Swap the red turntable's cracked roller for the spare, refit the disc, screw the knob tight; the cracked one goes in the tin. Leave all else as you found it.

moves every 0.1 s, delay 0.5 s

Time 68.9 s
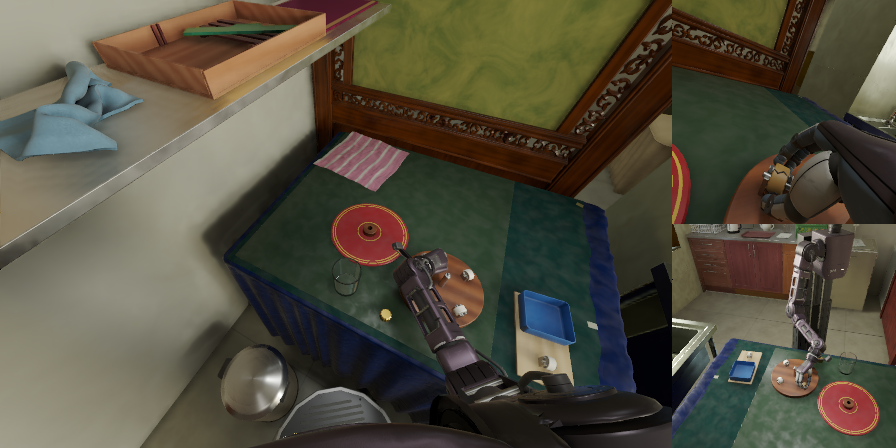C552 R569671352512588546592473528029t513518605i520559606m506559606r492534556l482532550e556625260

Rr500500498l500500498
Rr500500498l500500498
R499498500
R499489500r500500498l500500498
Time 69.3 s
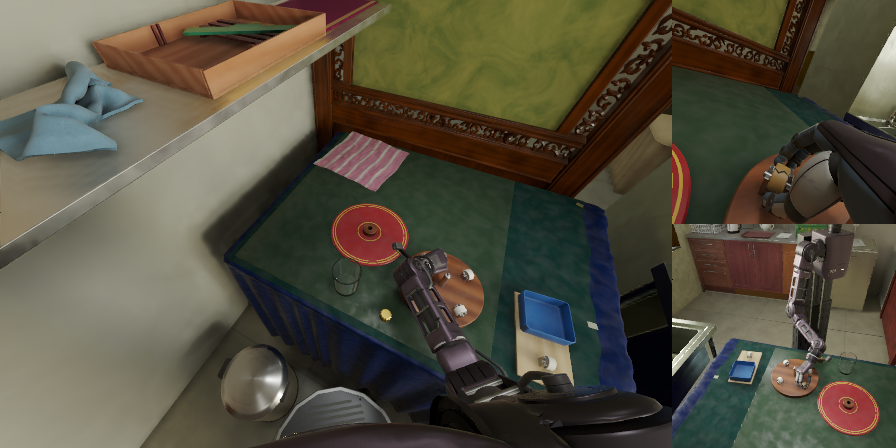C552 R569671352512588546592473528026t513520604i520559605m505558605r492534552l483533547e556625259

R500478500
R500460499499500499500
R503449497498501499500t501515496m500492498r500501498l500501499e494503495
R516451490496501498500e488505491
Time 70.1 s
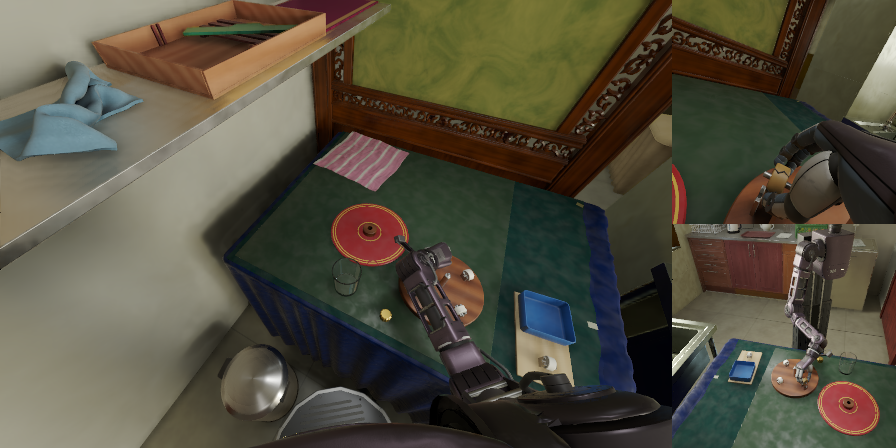C552 R570658352513588545592472528026t513520604i520559605m505558605r492534549l482533544e557625258

R554500468495502498500i500493499r500501499l500501499e523495477
R553499469495502497500e530492478
R553499469495502497500e531490478
R553499468495503498500e530488479
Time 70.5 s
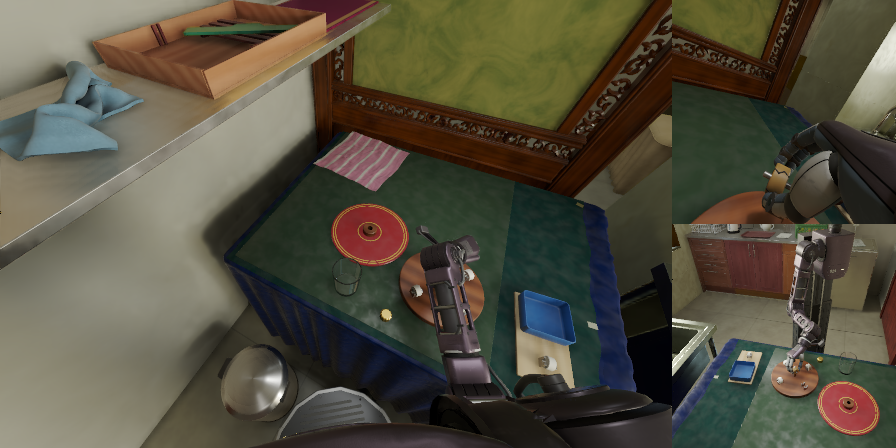C552 R585648343515591539592472528026t513520604i520559605m506558606r492534548l482534543e555627251

R553499469495503498500e529487480
R553499469495502498500e528485481
R553500469495502497500e527484482
R552503469495502497500
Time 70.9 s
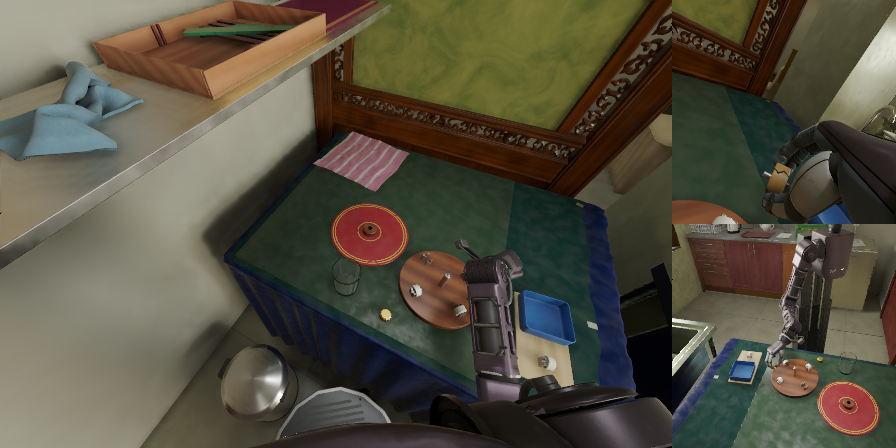C552 R609648329519593531592472528026t513520604i520559605m506558606r492535547l482535542e565624243

R548510472495502498500
R536526479495502498500
R521541488496502498500
R508549495497501498500
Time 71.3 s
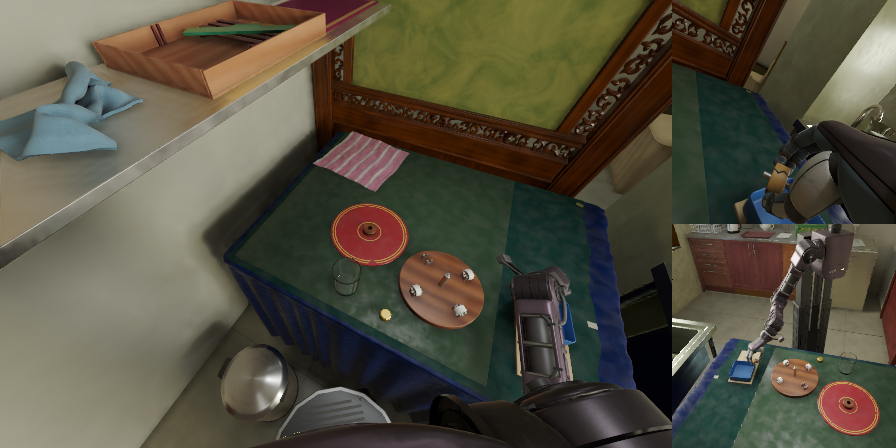C552 R628648318522594525592471527026t513520604i520559605m506558606r492535547l482535542e576619235

R500548500498501499500
R497541501
R498530501e495504514
R498517500
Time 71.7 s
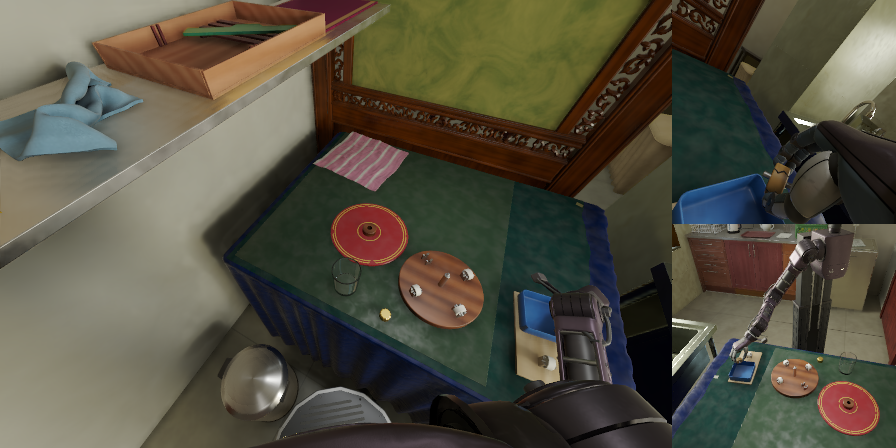C552 R643660309525595518592470527026t513520604i520559605m506558606r492535547l482535542e580616234

hold
hold
R499502500499500500500
hold
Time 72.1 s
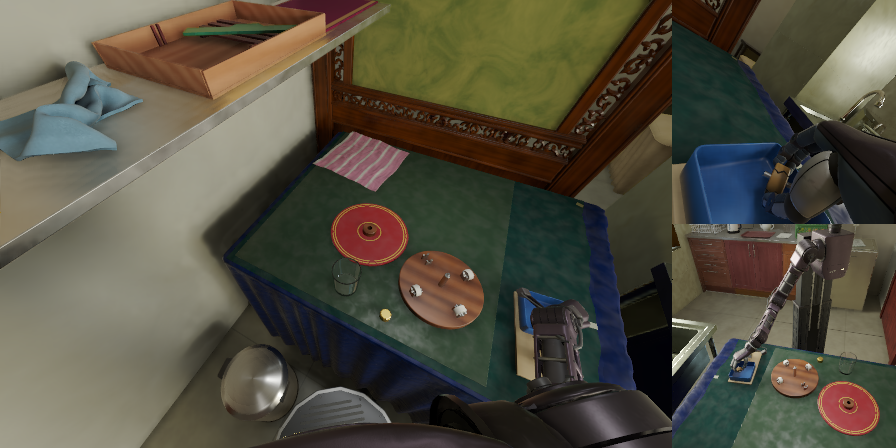C552 R643674309526595517592470527026t513520604i520559605m506558606r492535547l482535542e576619240

Rt500507498i499496499m500495498
R499501500t500499500i500499500m500499500
R499500500t500498500i500502500m500502500
Rt500496500i500504500m500504500
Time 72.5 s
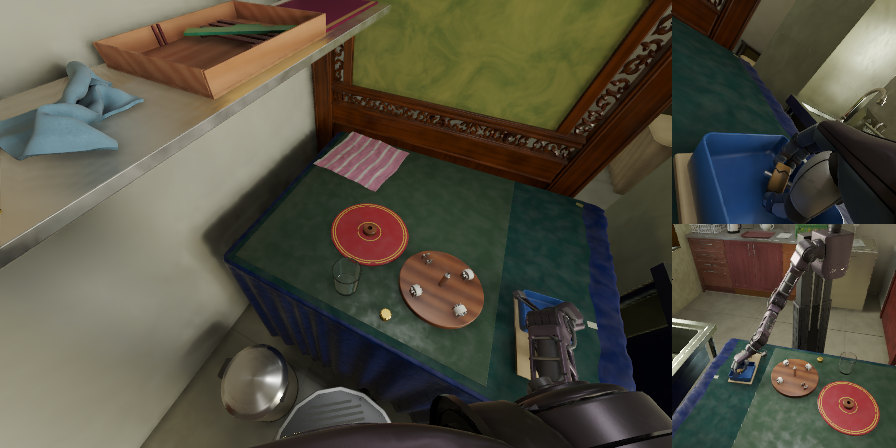C552 R644675309526595517592470527026t513520604i520559605m506558606r492535547l482535542e576619241

R498492500t500494500i500506500m500507500r500500501l500500501
R498479500r500499503l500499502
R498466498499497498500i500502500m500503500r500499506l501498505
R496460494496491496500t500499500l500499503
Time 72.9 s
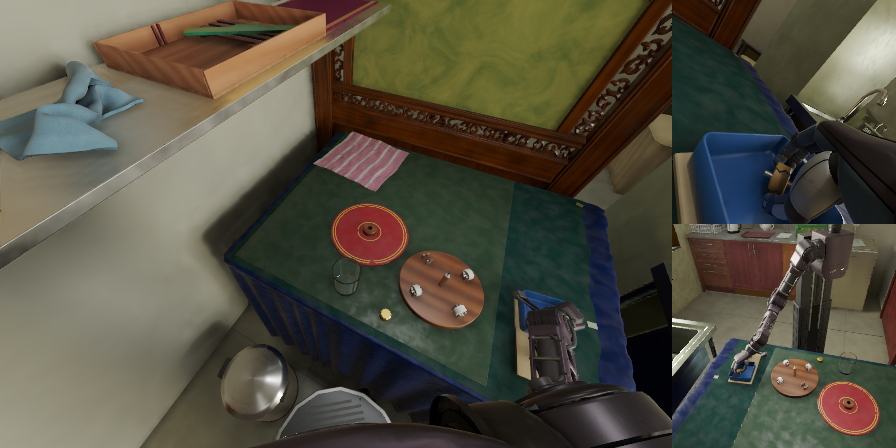C552 R644675309526595517592470527029t512519604i520560605m506559606r492535547l482535542e576619240

R490464483493483492500l500500502
R481478466489475488500r500500502l500500501
R473491452487470485500e504472430
R470498446486468484500r500500502l500500501
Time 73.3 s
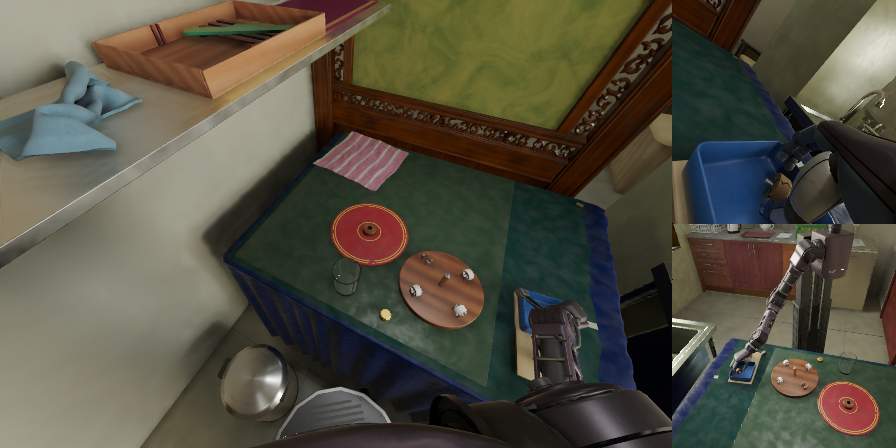C552 R643668309526595516591470528040t512513604i520565605m506566606r492534550l482534545e577618237

R472506450487468485500l500500501
R477518459487469485500l500500503
R484522473490477489500
R491515487494488494500
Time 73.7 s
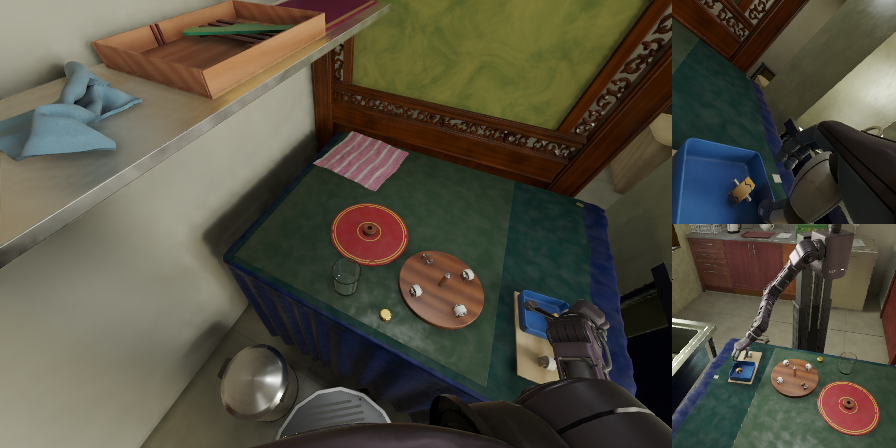C552 R636658295537592513570463561040t512513604i520565605m506566606r492534554l482533547e581611217

hold
hold
hold
R498511501
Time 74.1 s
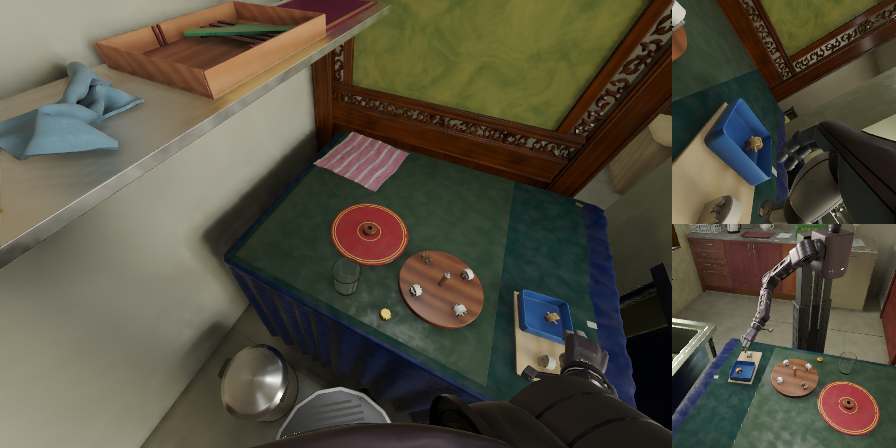C552 R629663282548587515539464585040t512513604i520565605m506566606r492534555l482533550e577603200

R497523502501500500500
R496529502
R497524502
R498515501
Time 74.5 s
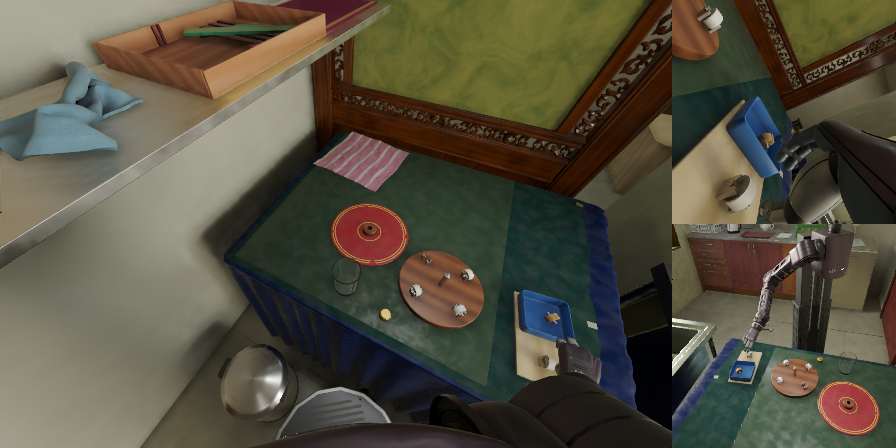C552 R629665280548586515536465587040t512513604i520565605m506566606r492534555l482533550e576603199

hold
hold
hold
Rt501499501
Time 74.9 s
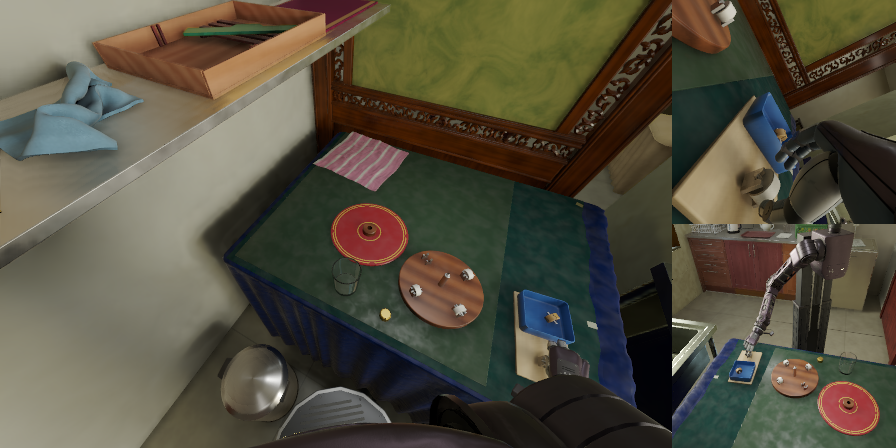C552 R628675281548586516536464586040t512513604i520565605m506566606r492534555l482533550e570611203

hold
Rt501498501e494505502
Re488509504
Rt501498500e485510505
Re487509506
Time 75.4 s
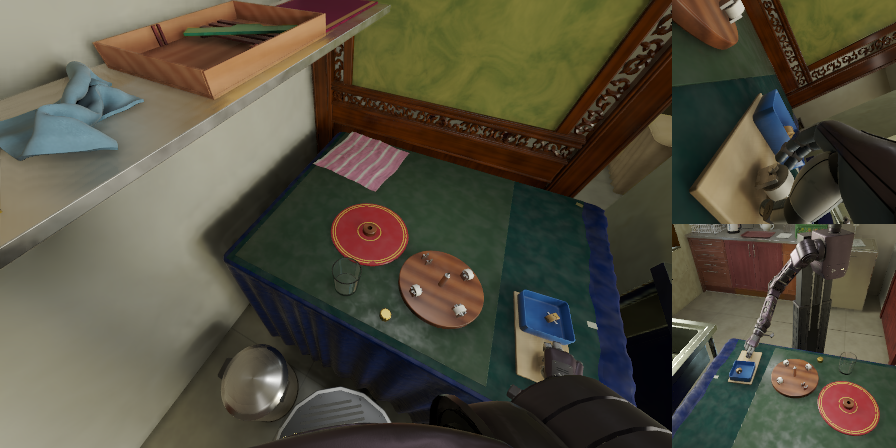C552 R628675281548586515536465586039t512514604i520565605m506566606r492534555l482533550e569612204

Rt501498500e488508506
Re489508506
Rt502498500e489508506
Re489508506
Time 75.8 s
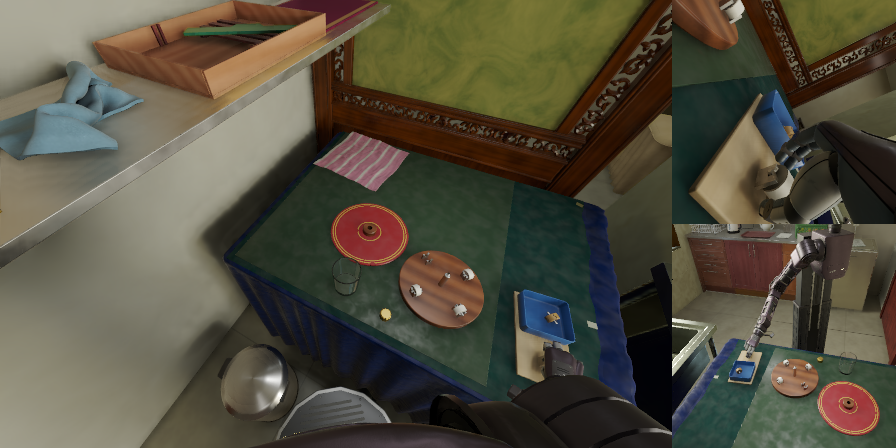C552 R628675281548586515536465586039t512514605i520565605m506566606r492534555l482533550e566614205

Rt502497500e489508507
Re488508508
Re487509510
Rt501504500i499495500m499494499e487509511
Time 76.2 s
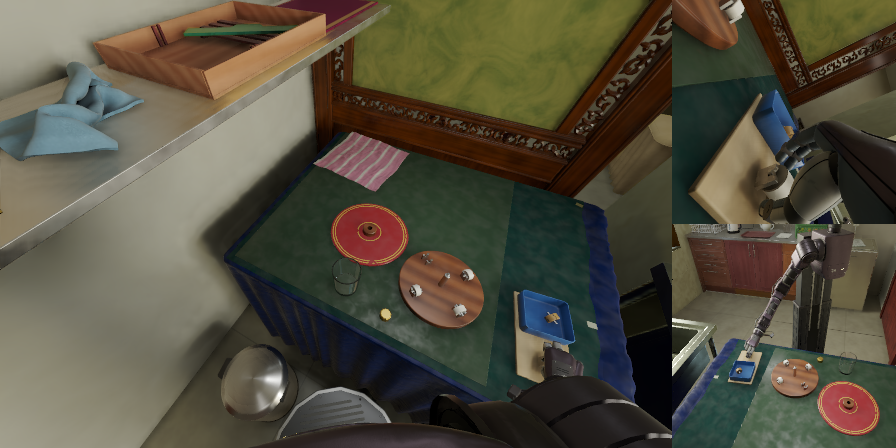C552 R628675281548586516536465586039t512514604i520565605m506566606r492534555l482533550e561617207

Rt500510500
R499501501i500495500m500494500
Rt500504500i500495500m500495500
Rt500498500i500495500m500501500
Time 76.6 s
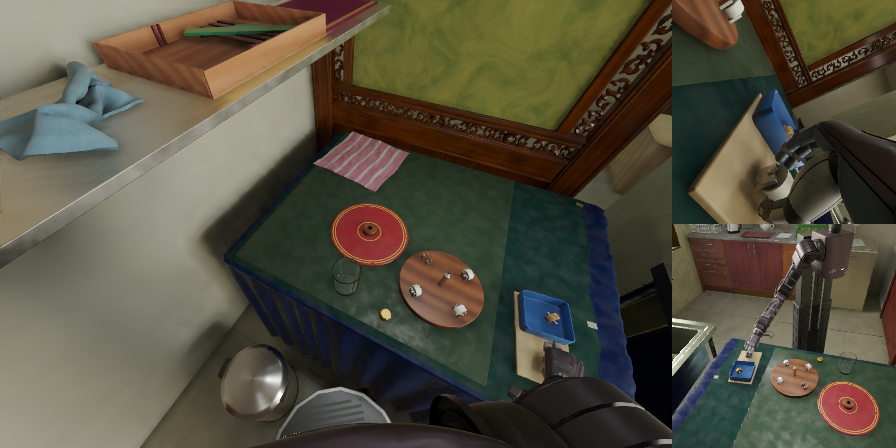C552 R628675281548586516536464586040t513513604i520565605m506566606r492534555l482533550e556620210

Rt500505499i500498499m500498499l501500499
Rt501512497i499497499m500496498r500500498l501500498
Rt502517496i499495499m500493498
Ri499494499r500500498l500500498
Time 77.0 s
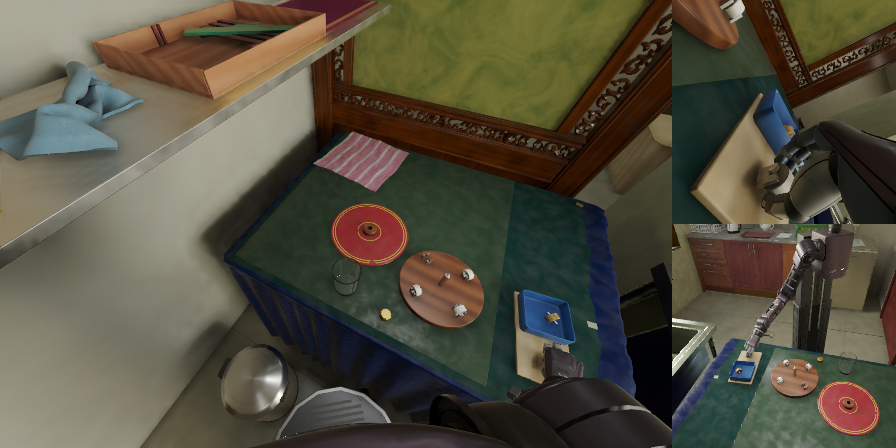C552 R628675281548586516536464586028t513520605i520560606m505560606r492534555l482533550e554621211

Ri499492498m500492498r500500498l500500498
Rr500500498
Rt501514496r500500498l501500498
R499498501
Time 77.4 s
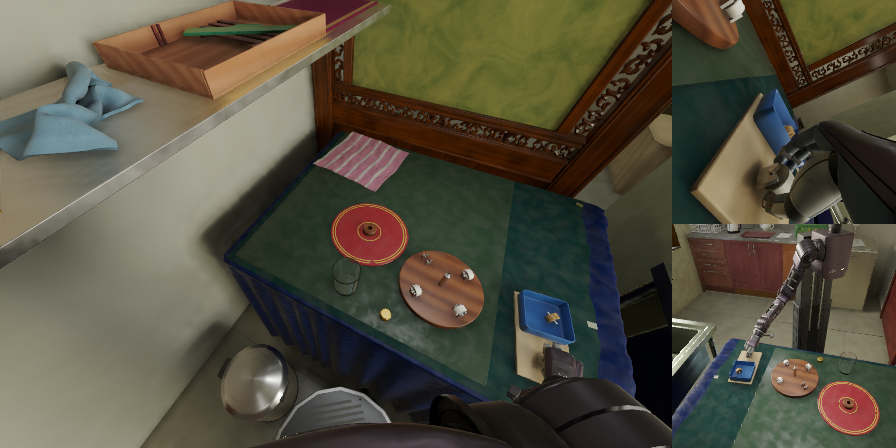C552 R628675281548586516536464586026t513521604i520560605m505560605r492534554l482533549e554621211

R499491501r499500498l500500498
R499480500499499500500
R499464500498493499500i500493499r500500498l500500498
R499452501496487497500e519481474
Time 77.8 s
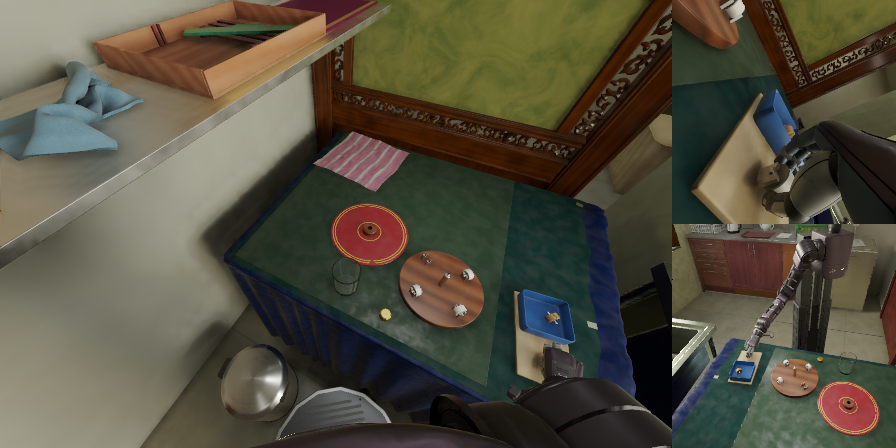C552 R628675281548586516536464586026t513521604i519559605m506560605r492534551l483533546e554621211

R495447506495480494500e533471468
R489450513493475493500i499493498r500501499l500501499e542464470
R478465526492470493500e548463481
R468481537491467493500e550467497
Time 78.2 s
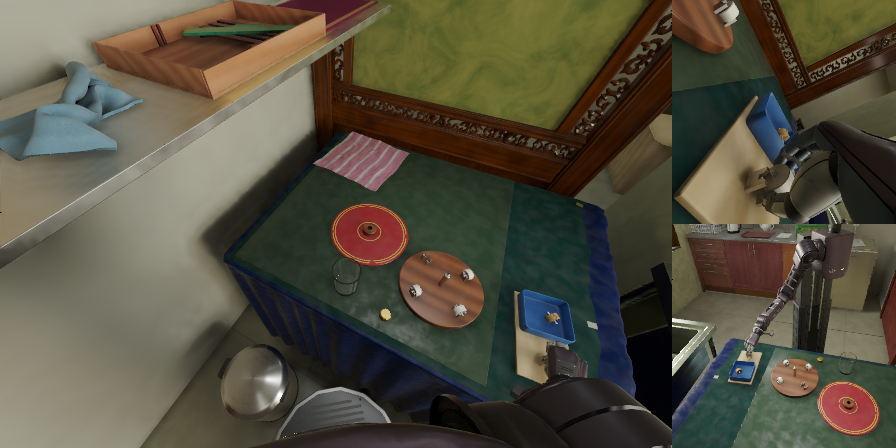C552 R628668280548586516533465588026t513521604i520559605m506560605r492534549l482533545e554620209

R462493544491466492500e549473510
R461498546491467492500r499501499l500501500e549477521
R462500545492468493500e549478530
R462500545492468493500
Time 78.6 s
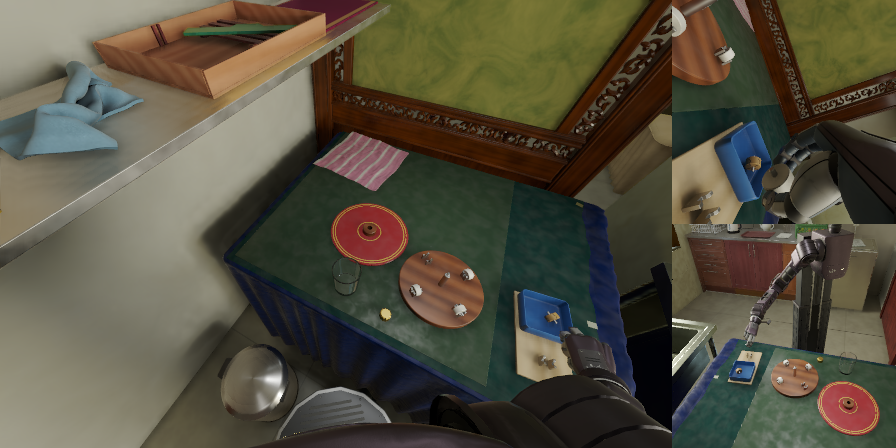C552 R624650286549584524502472596026t513521604i520559605m506560605r492534548l482534543e568608199

R462500546492467493500
R463500546491468492500e541478556
R462500547491468492500e534480563
R461499547492468492500e528479569
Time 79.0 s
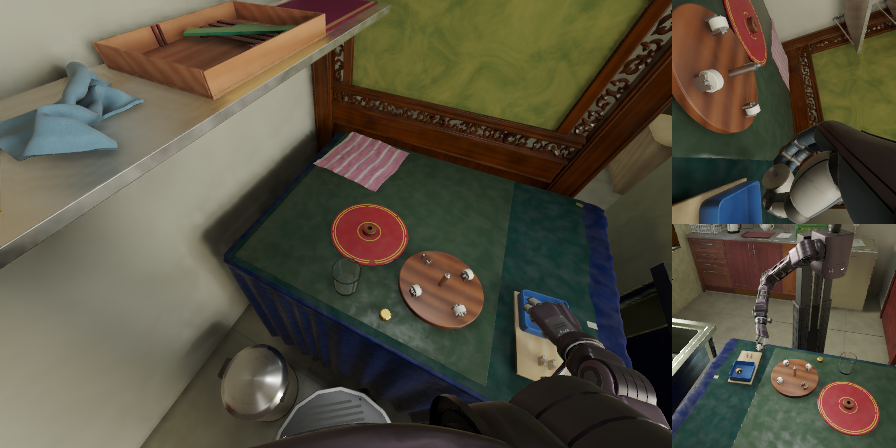C552 R608648305544582536453487587026t513521604i520559605m506560605r491535547l482535543e585600205

R463499546492468493500e521479572
R464499545492468493500e508489571
R466498545492469493500e493505566
R465498544492469492500e480518563
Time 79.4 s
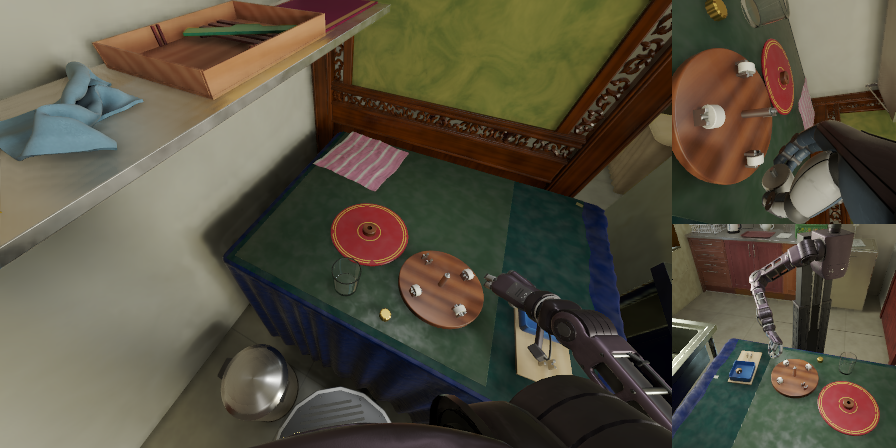C552 R593649322535583543420503560026t513521604i520559605m506560605r491535547l482535543e601592225

R466505542491468492500
R468515538491468493500
R477529527493471494500
R487539513495477495500
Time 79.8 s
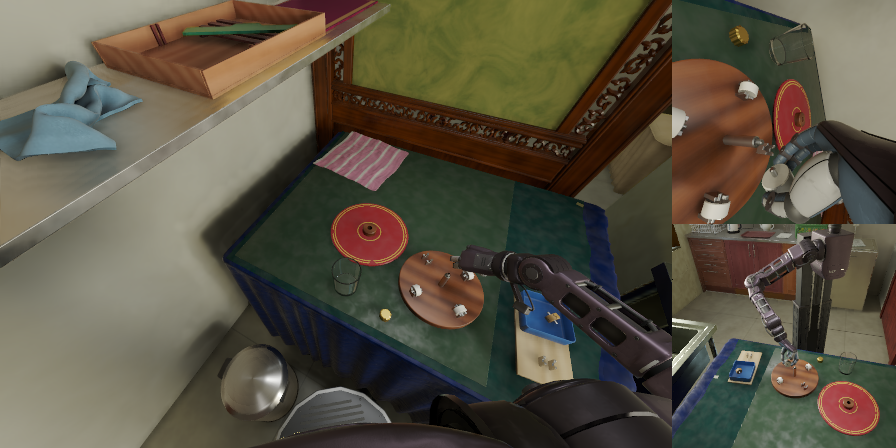C552 R580649339525585547404517521026t513521604i520559605m506560605r491535547l482535543e605588251

R496531503497486496500
R499514499
hold
hold
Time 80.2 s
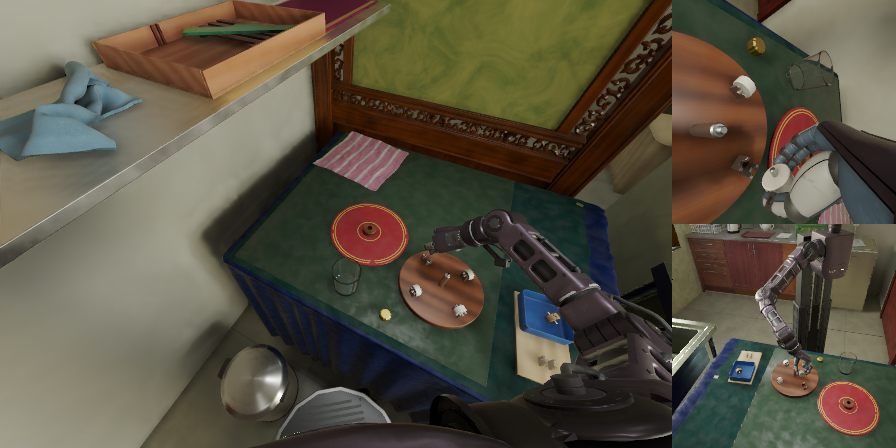C552 R570655351515588545404525484026t513521604i520559605m506560605r491535547l482535543e592596273

hold
R500505499503499501500
R501511499505499501500
R500514498504499501500
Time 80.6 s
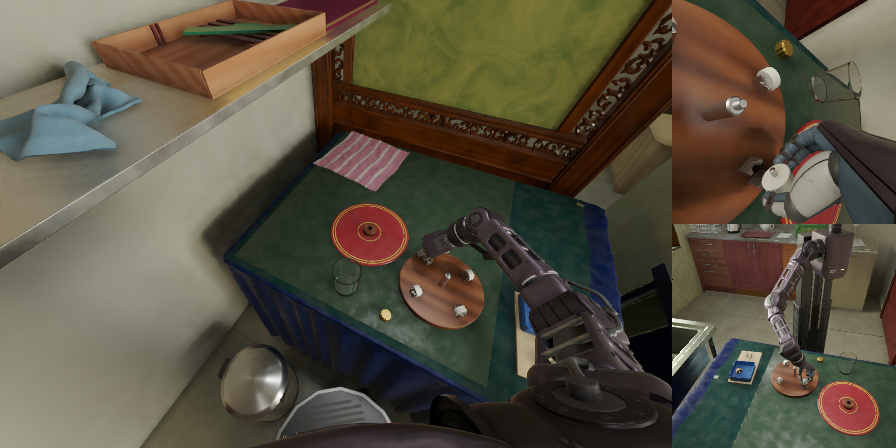C552 R569663352513589544408527472026t513521604i520559605m506560605r491535547l482535543e586599278

R499513499
R499513499
R499512500
R499508499
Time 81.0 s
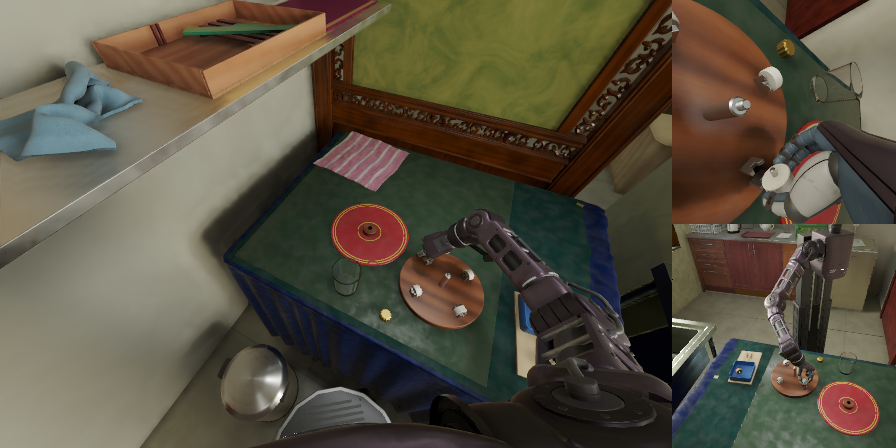C552 R570666352511587548408528472026t513521604i520559605m506560605r491535547l482535543e586600277

hold
hold
hold
Rt500507499i500497500m500496499
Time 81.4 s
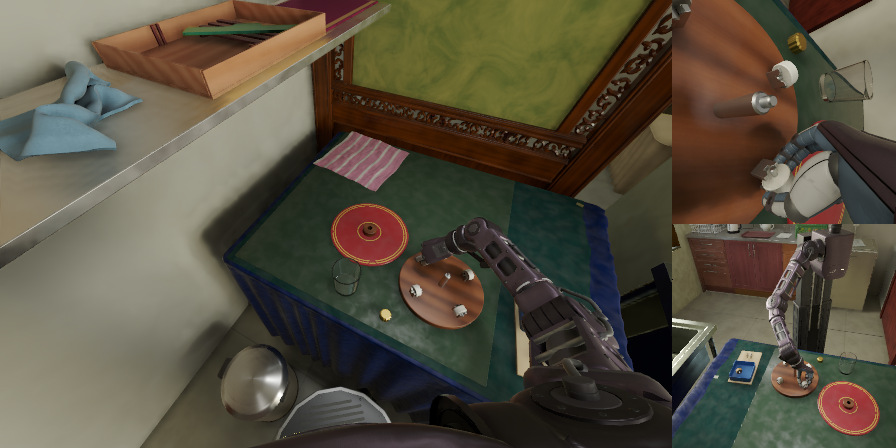C552 R569671352511587548408527472026t513521604i520559605m506560605r491535547l482535543e584602278

R500499500t500499500i500499500m500499500
R500498500t500498500i500502500m500502500
R499496500t500496500i500504500m500504500
R499490500t500489500i500511500m500510500r500500501l500500501
R499483499t500488500i500512500m500512500r501498503l500500503
R499479499i500508500m500507500r500499505l500499503e512489497
R499479499r500499503l501497503
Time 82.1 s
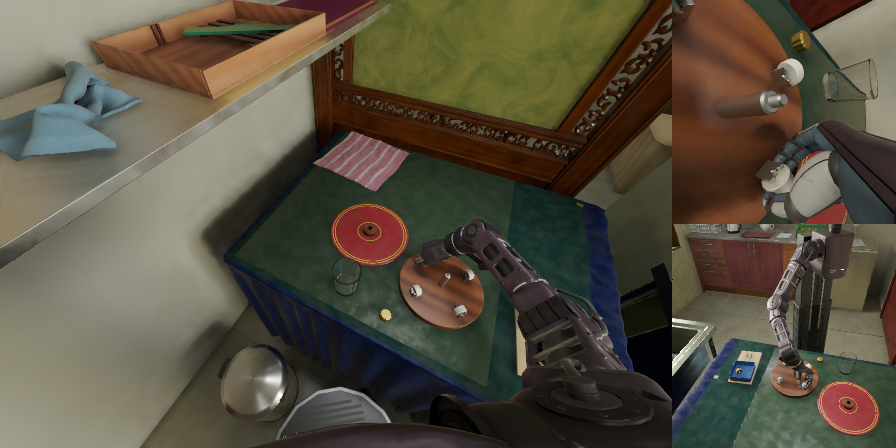C552 R570671352511587548408527472029t513519604i520560605m506561605r491535547l482535543e584602278

R499486499r500500502l501498503
R499493499r500500502l501499503
hold
Rr500500502
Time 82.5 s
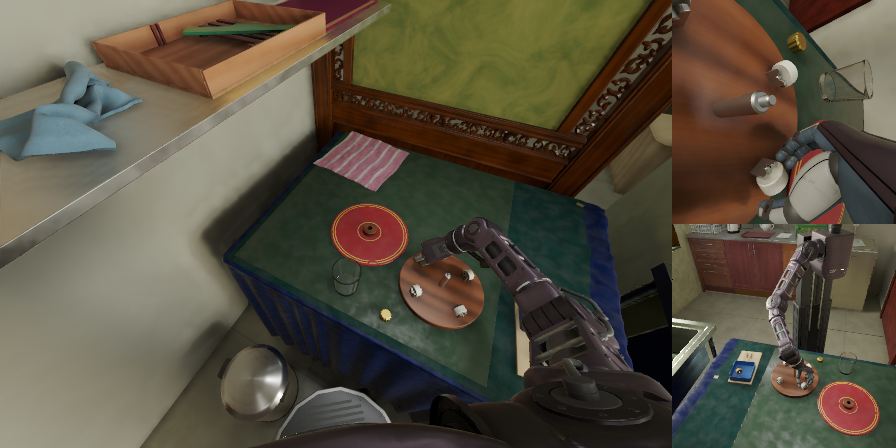C552 R569667352511587548408528472050t513509604i520571606m506571605r492534549l481535545e586600277

Rr500500502l500500501
R498488500500503501500t500498500i500502500m500503500
R496468502500509503500
R487459509500515505500
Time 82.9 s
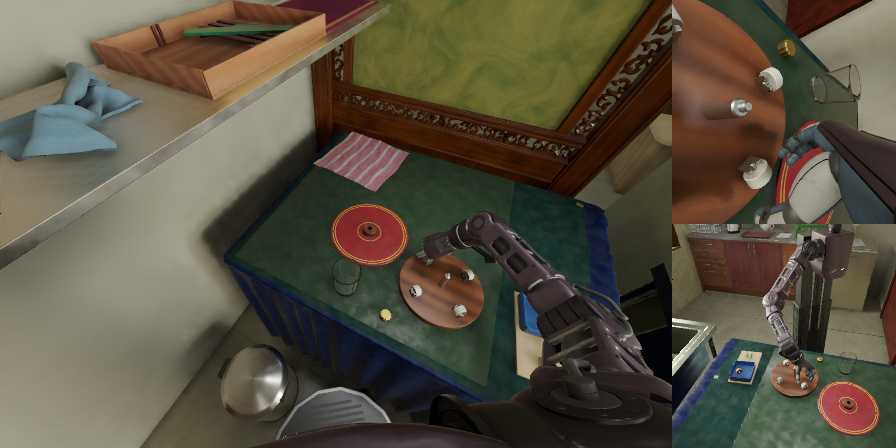C552 R569662352511587548408528472053t513506604i520572606m506572605r492534553l482533549e588599276

R472467519500520506500
R459481529500523507500
R453493534500523507500
R452498535501523507500
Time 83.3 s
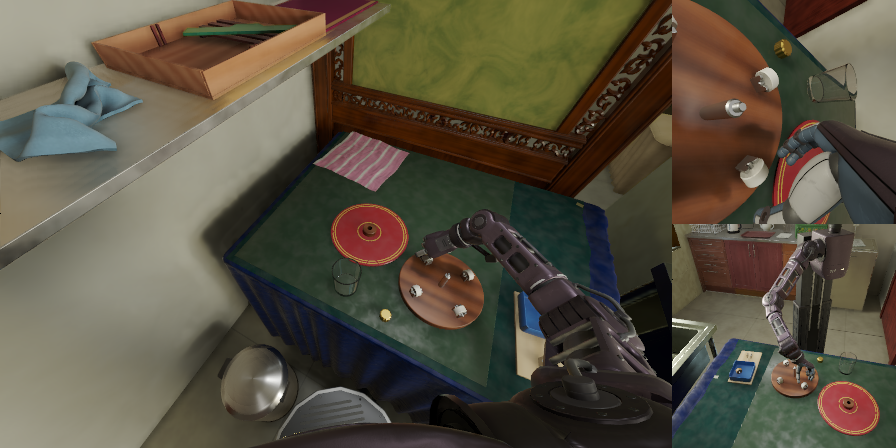C552 R569658352512587548406526476056t513505604i520574606m506574605r492534555l482533550e590597275

R452499534501523507500
R453499533501523507500
R452499534501523507500
R455507532501522507500
